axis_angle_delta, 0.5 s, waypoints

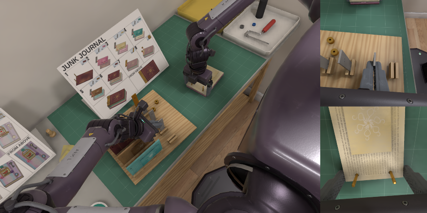R 437 -235 24, 0 1 -100, -100 0 0, 105. L 432 33 96, -10 -63 -77, -99 15 0, 2. Base. Camera 118 250 831, 41 -33 -85, -77 -63 -13

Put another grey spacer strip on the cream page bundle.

right position: 0.0 -0.1 0.4; rotation: 0.43 0.47 -0.77 0.1; gripper: 11.0
left position: 0.0 0.0 0.4; gripper: 0.0
base: 0.0 0.0 0.0
